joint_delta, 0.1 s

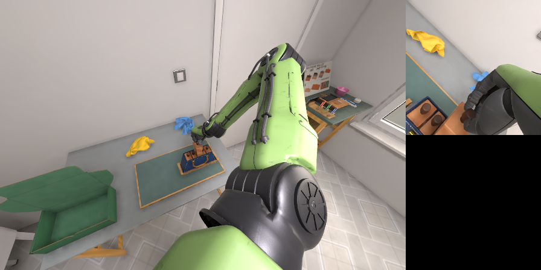R joints -54 113 118 -36 120, 429 -392 247, 4 -2 -100, 98 -17 4, 8, tips 14 36 124, 25 60 126, 7 57 125, -10 43 56. Torso joints 879. Base. Head -49 49. Camera 101 -59 832, 44 -50 -75, -75 -66 0

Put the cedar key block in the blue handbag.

R500505501499505492t503514495i497486495m500498499r500500500 T472
